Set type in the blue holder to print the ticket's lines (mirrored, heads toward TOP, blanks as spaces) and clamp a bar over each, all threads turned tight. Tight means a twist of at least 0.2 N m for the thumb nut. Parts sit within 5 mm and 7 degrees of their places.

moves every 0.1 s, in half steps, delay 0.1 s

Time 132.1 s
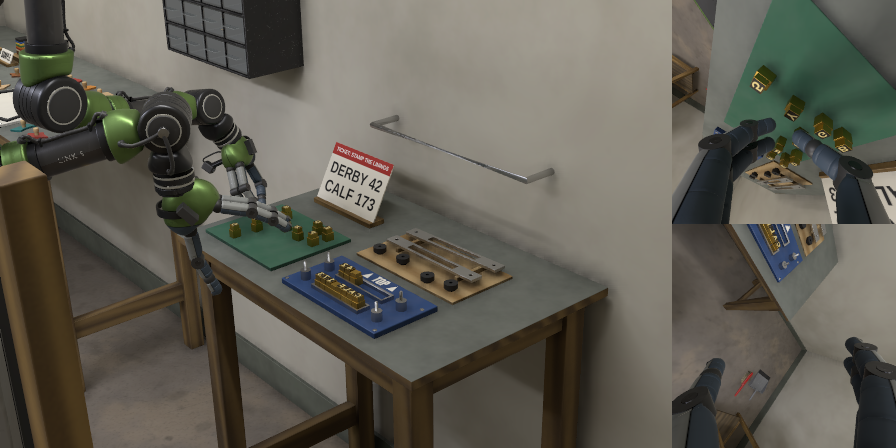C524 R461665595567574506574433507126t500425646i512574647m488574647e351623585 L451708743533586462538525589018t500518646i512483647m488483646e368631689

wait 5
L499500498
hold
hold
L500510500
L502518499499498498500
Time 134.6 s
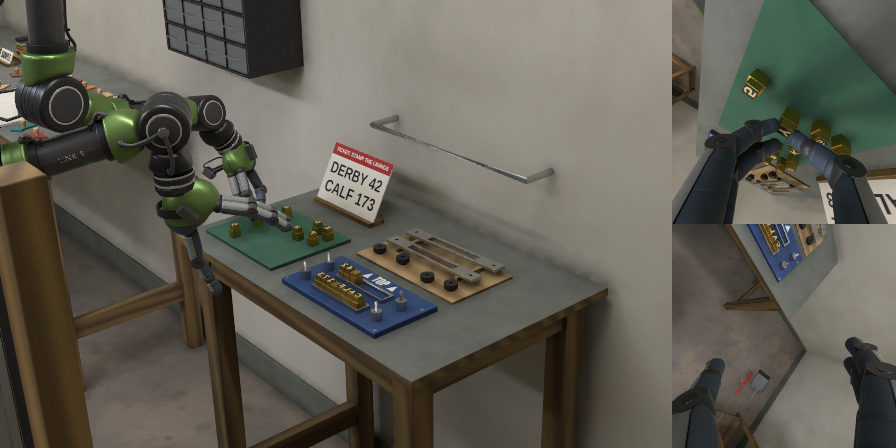C524 R461665595567574506574433507126t500425646i512574647m488574647e351623585 L452708742533586462537525590007t500512645i512487647m488490645e367631689

L560444420501504504500
L575466399503504503500
L584484386503506503500
L587492383503506503500
L588496381503508503500
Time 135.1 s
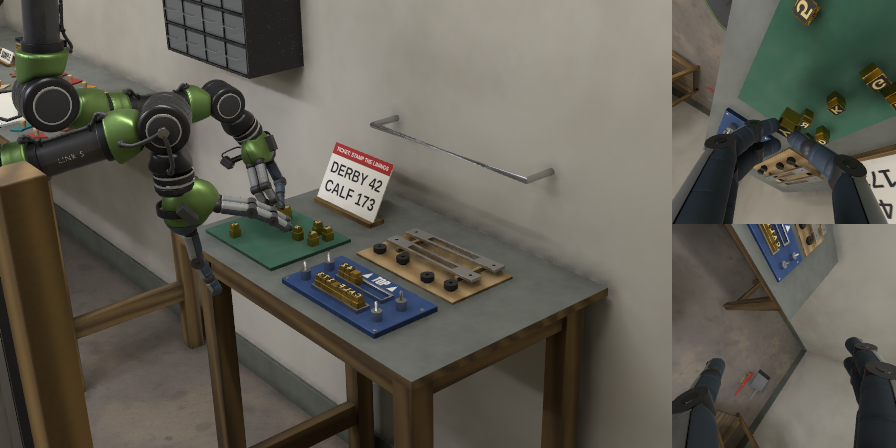C524 R461665595567574506574433507126t500425646i512574647m488574647e351623585 L466701724529588463539524589007t500512645i512487647m488490645e366631693

L588498381503508503500
L590498380503508503500
L590498380503506503500
L590498378503506503500i500508497
L588498379504506505500
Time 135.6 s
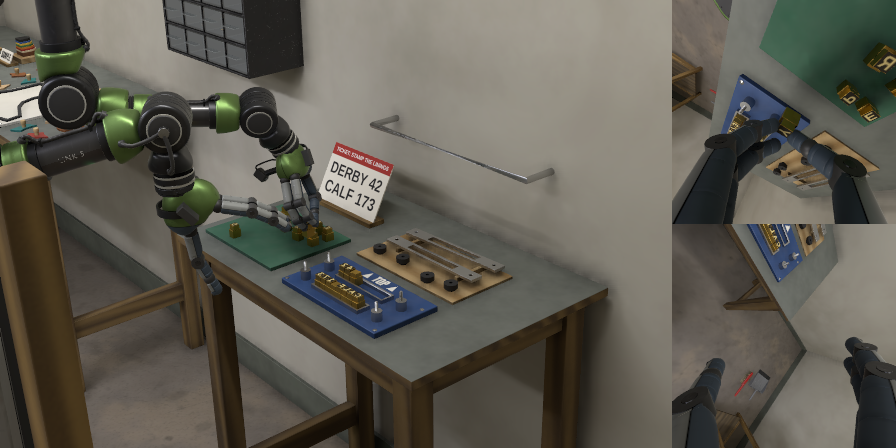C524 R461665595567574506574433507126t500425646i512574647m488574647e351623585 L482701703526590464543523588006t500512645i512487647m488490645e374632698

L588498379502508506500
L587498381501508504500
L585502384501506504500
L577506392503504503500
L558514419502504501500
